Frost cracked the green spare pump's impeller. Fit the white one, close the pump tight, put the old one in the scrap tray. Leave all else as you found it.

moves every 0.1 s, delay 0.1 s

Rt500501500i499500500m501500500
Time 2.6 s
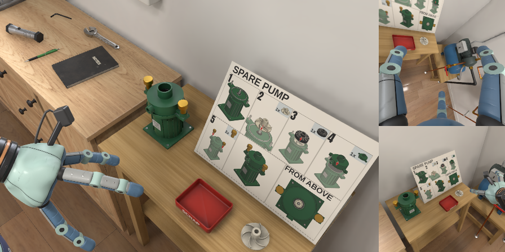C549 R468619316580560500513482402142t500418647i571541647m429541647e341544327

R502501505501500501500t500512500i490494500m510494500
R504504512503501503500
R506507519505501505500t500510499i491495499m509495499
R507509525507501506500t500507499i491495499m509495499
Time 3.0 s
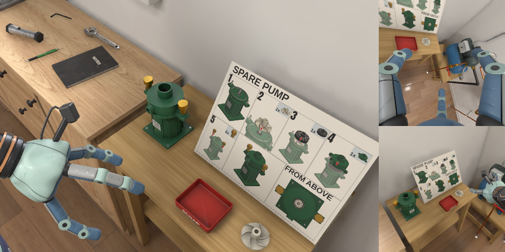C549 R469620319578563501513486402125t500429647i561535647m439535647e342543326

R508509528507502507500t500506500i490494500m510494500
R510511534508503509500t500505500i490494500m510494500
R513514544511503511500t500506500i489494500m511494500
R515518551513504513500t500507500i490494500m510494500
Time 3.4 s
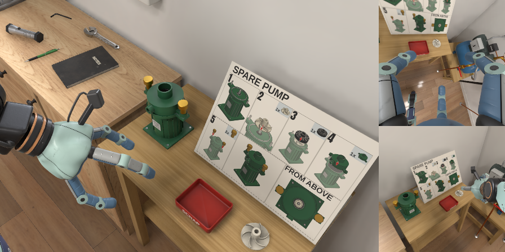C549 R473625333570571506511498401102t500437647i550529647m450529647e351541320

R515519554513504514500t500508500i490494500m510494500
R515519555512505514500t500509500i490494500m510494500
R515518555511506514500t500509500i490494500m510494500
R515518555509507515500t500509500i490494500m510494500
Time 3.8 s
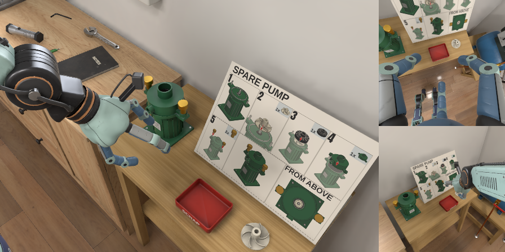C549 R480633355555582515501517401076t500448646i537521647m463521647e371539321

R516517556505509516500t500511500i490494500m510494500
R516516556502510517500t500512500i495498500m505498500
R517516556500511517500t500512500i496498500m504498500
R517516555499511516500t500505500i499499500m501499500
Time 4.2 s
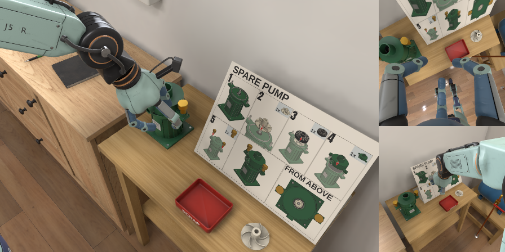C549 R486641379536592513483521404052t500461647i528516647m472516647e393544331

R516516555498511516500t500509498i485491495m515491495
R516516555497511515500t500503500i499499500m501499500
R517516554497512515500t500510497i490494496m510494496
R515516548497511513500t500501501i506504502m494504502
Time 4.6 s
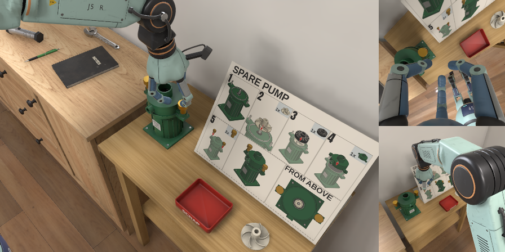C549 R493648403514599505462510408036t500469646i521512645m479512645e415558349

R512517538497508510500
R508515526498505506500
R505511513500503503500
R502506504
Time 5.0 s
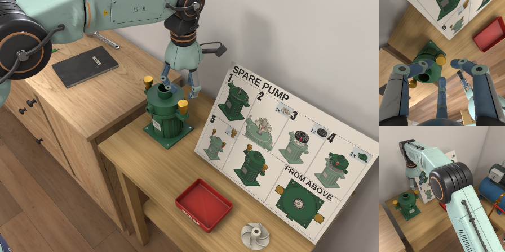C549 R497655417500600499452500412042t500470647i525515646m475515646e429580364

hold
R500501500500500500500
hold
hold
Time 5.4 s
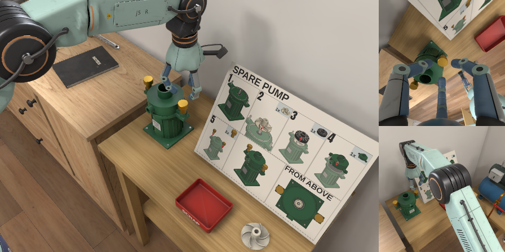C549 R497656418500600500451500413043t500470647i526515646m474515647e430582365

R499503500t500501500i500499500m501500500
R497508499m500499500
R495515498t500506499i493496498m507496498
R494519498t500502500i498499500m502499500
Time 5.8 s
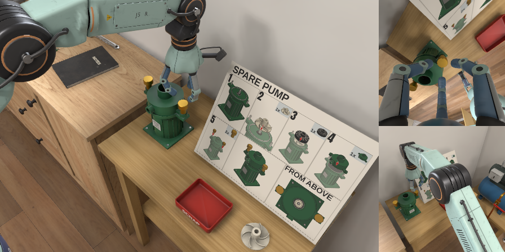C549 R496658418500600500451500413041t500471647i525514646m475514646e430581365

R496519499t500508498i490495497m510495497
R498517500t500503501i498499501m502499501
R499513500t500503501i498499501m502498501
R500508500t500503501i499499502m501499502
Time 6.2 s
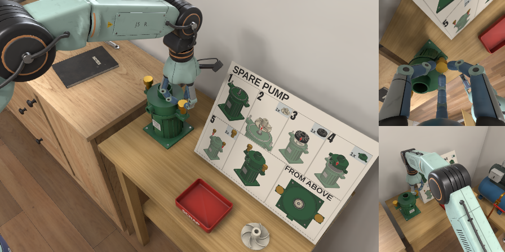C549 R495666417500600500451500413027t500478646i519511646m481511646e430582365

R500504500t500504500i497498501m503498501
Rt500508497i491495496m509495496
Rt500515492i481489488m519489488
Rt500518490i477487485m523487485
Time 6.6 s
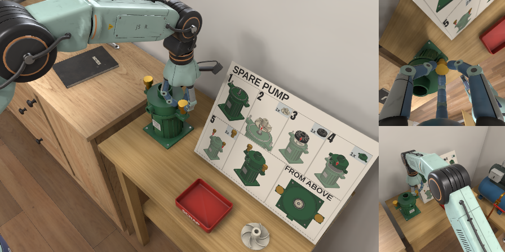C549 R495668417500600500451500413025t500480647i518510647m482510647e430582365

Ri479488487m521488487
Rt500518491i477487485m524487485
R500500500500497500500t500519490i476487484m524486484
R500500500500479500500
R500500500500458500500m525486484
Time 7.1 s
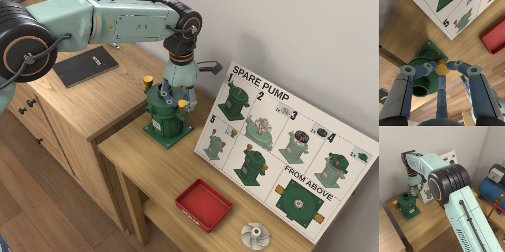C549 R495668417500600500452500412023t500481646i517510646m482510646e430582365

R500500500500447500500
R500500500501442500500
R500500500501441501500
R500500500500440501500
